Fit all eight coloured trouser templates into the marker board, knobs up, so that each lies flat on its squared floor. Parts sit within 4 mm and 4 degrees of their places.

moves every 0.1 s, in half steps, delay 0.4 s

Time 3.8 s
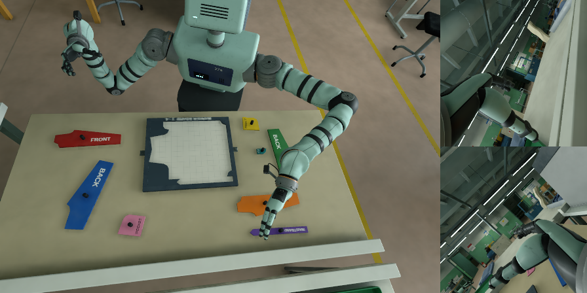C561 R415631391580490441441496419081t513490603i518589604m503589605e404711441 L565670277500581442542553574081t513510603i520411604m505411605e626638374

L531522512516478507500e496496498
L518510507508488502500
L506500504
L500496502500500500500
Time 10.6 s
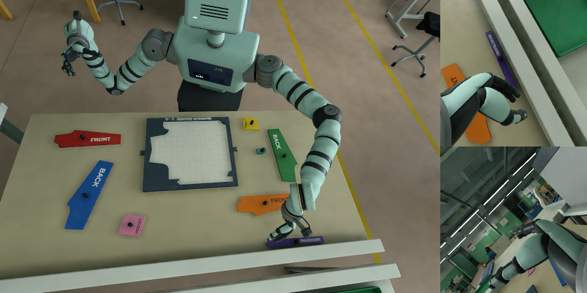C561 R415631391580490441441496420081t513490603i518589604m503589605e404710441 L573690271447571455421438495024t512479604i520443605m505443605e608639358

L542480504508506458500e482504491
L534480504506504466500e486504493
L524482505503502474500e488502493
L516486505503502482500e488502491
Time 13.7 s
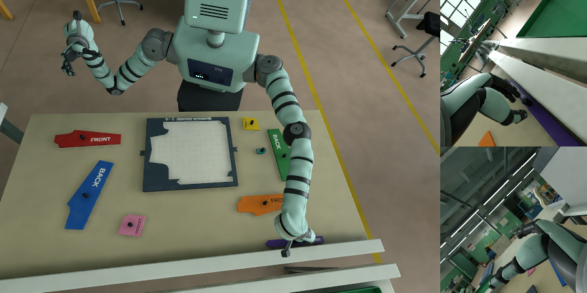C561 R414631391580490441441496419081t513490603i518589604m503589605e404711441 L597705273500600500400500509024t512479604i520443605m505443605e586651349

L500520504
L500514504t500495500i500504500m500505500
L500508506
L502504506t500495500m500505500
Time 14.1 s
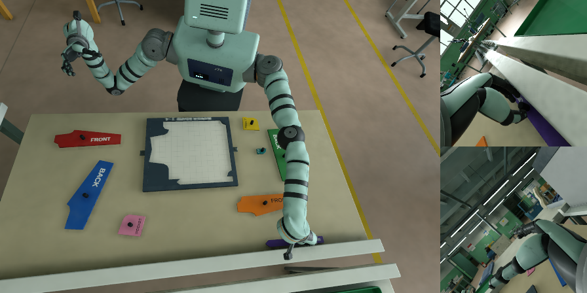C561 R414631391580490441441496419081t513490603i518589604m503589605e404711441 L600709271500600501400500509024t512479604i520443605m505443605e583655348

Lt500496500i500504500m500505500
Lt500496500i500504500m500505500
Lt500496500i501504500m500505500
Lt500496500i501504500m500506500
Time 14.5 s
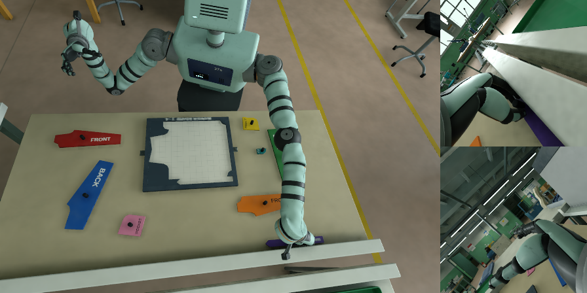C561 R414631391580490441441496419081t513490603i518589604m503589605e404711441 L600713271500600500400500509016t513475604i520446605m505447605e581658348

Lt500501500i500504500m500500499
Li500505500m500500499
Lt500498500i500501500m500503499
Lt501491498i499501499m500506499
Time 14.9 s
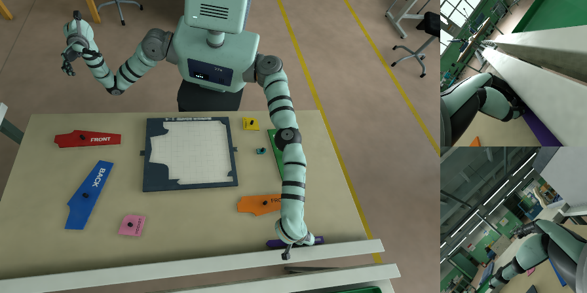C561 R414631391580490441441496419081t513490603i518589604m503589605e404711441 L600713271500600500400500509009t513472605i520450605m505451606e581658348

Lt501488497i499501499m500506498
L502494506t501488496i499503498
Li499504498m499506497
L500490506m499507497
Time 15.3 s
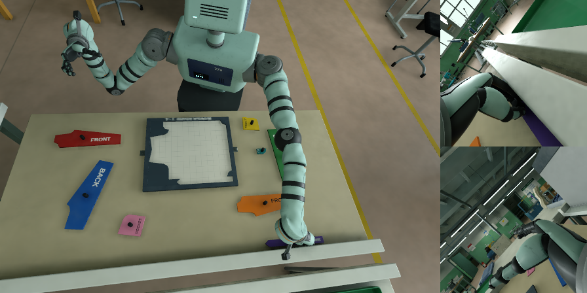C561 R414631391580490441441496419081t513490603i518589604m503589605e404711441 L600713271500600500400500509009t513474605i520453606m505452606e581658348

L500484506
L502478506t500489497
L502472506i499505499
L502466506
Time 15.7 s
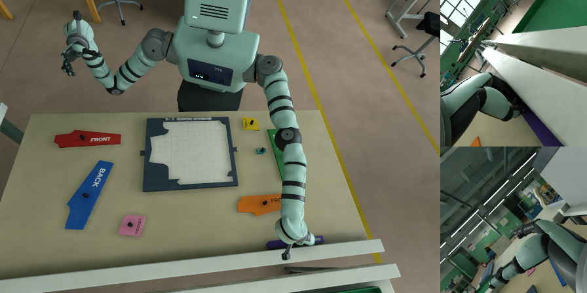C561 R414631391580490441441496419081t513490603i518589604m503589605e404711441 L600712271500600500400500509007t513471604i520452605m505452606e581658348

L500460506t500488496
L500468506
L502482506t500490497i500504499
hold
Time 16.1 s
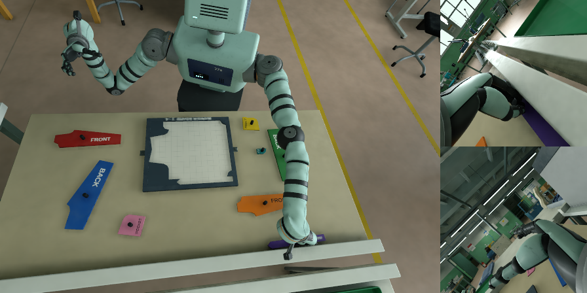C561 R415631391580490441441496419081t513490603i518589604m503589605e404711441 L600708271500600500400500509007t513471605i520452605m505453606e582655348

hold
hold
hold
hold
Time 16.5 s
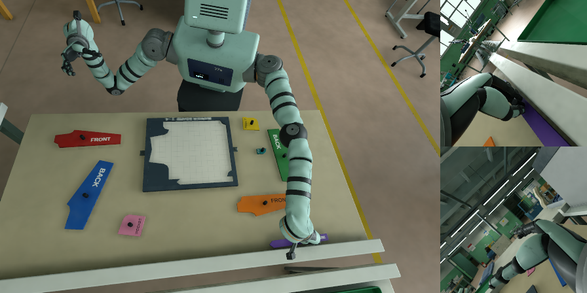C561 R414631391580490441441496419081t513490603i518589604m503589605e404711441 L600703271500600500400500509006t513471605i520452606m505453606e583652349

L500496508
hold
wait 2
L500466506t500491497
L491438512498500500500
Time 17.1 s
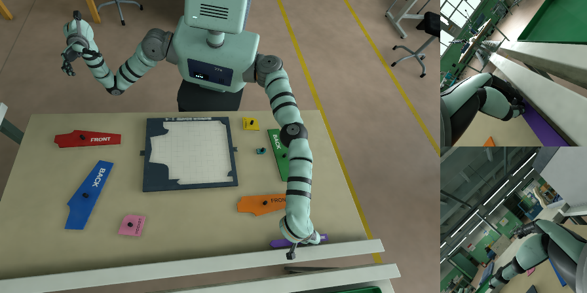C561 R414631391580490441441496419081t513490603i518589604m503589605e404711441 L600703271500600500400500509006t513471605i521452606m505453606e584651349

L458440534t500492498i499503499
L425458560
L410474574500500498500t500490497i499503498
L402486575t500489496i499504498e508472508
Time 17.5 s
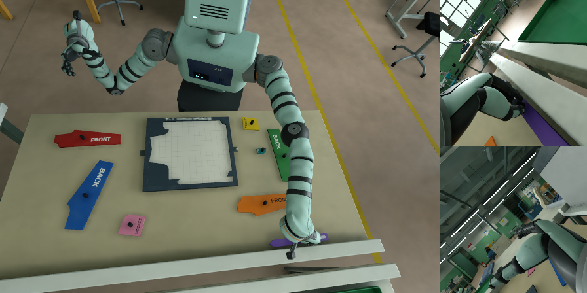C561 R415631390580490441441497419081t513490603i518589604m503589605e404711441 L600700271500600500400500509006t513471605i521452606m505453606e584649349

L400494573500498500500t500488496m500507496
L400498573t500489497
L400500573502498500500
L400500575500498498500e456482494
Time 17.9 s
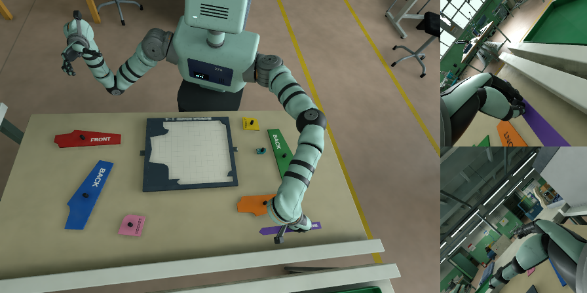C561 R415631391580490441441496419081t513490603i518589604m503589605e404711441 L583690284502600498401502510007t513472605i520452605m505453606e594635353

L402500575e450482494
L402500573e442484493
L400502573502498500500e432490493
L400502573500498500500e426492494
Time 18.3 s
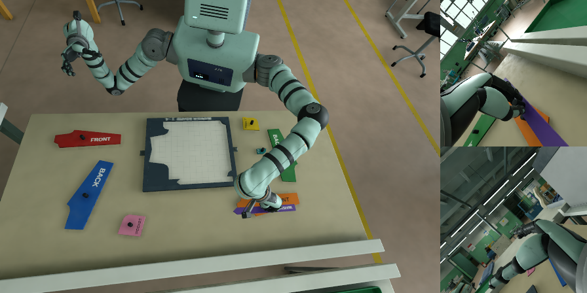C561 R414631391580490441441496419081t513490603i518589604m503589605e404710441 L561691300502600497400503509006t513472605i520452605m506453605e589631353

L400502575500498500500e426500496
L404506574e420510496
L421524560500500500500e432526495
L444546543e444542491
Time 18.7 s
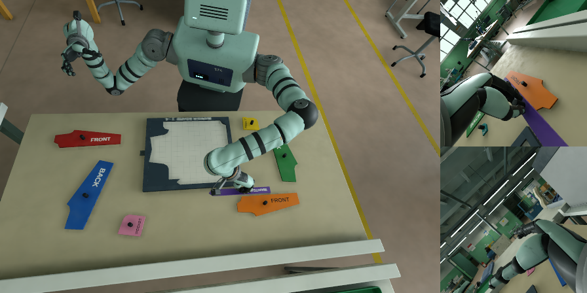C561 R414631391580490441441497419081t513490603i518589604m503589605e403711441 L542691314504600496400504508007t513472605i520452605m506453605e579628352

L471554523e464534494
L494548510e482528495
L502524504e494520496
Le496510498
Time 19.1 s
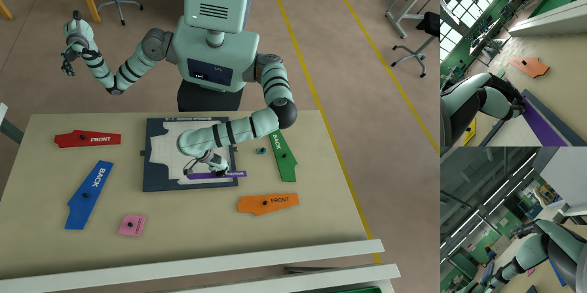C561 R414632391580490441441496419081t513490603i518589604m503589605e404711441 L522694329505600495400505508007t513472605i520452605m506453605e564629352

L502498502
hold
hold
hold
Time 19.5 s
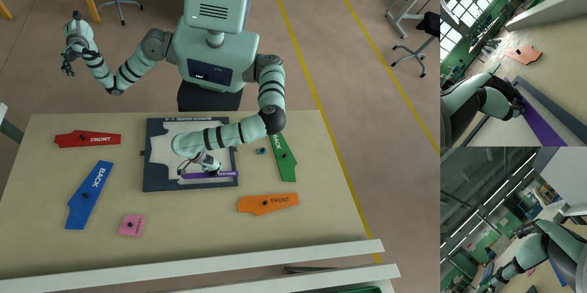C561 R414631391580490441441496419081t513490603i518589604m503589605e404710441 L518704332504600496400505507006t513472605i520452605m506453605e559635351

L504496500
L504496498
L504496498
hold
hold
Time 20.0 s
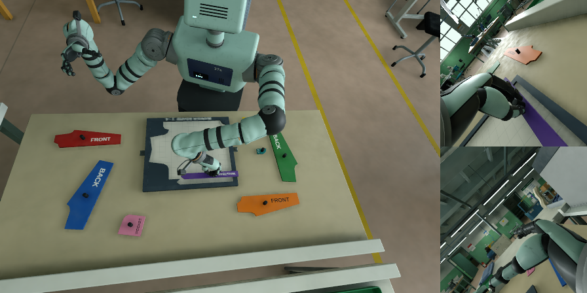C561 R414632391580490441441497419081t513490603i518589604m503589605e404711441 L518704332504600496400504508006t513472605i520452605m506453605e559635351

L502504500508496498500
L502510498516494497500
L502512496518494497500
L502512498518494499500
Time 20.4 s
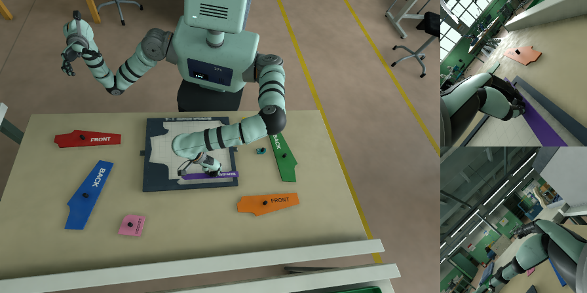C561 R414631391580490441441496419081t513490603i518589604m503589605e404710441 L519704331504600496400504508006t513472605i520452605m506453605e559635351

L502512500510496498500i499503499
L502510502
L502506502
L502504500
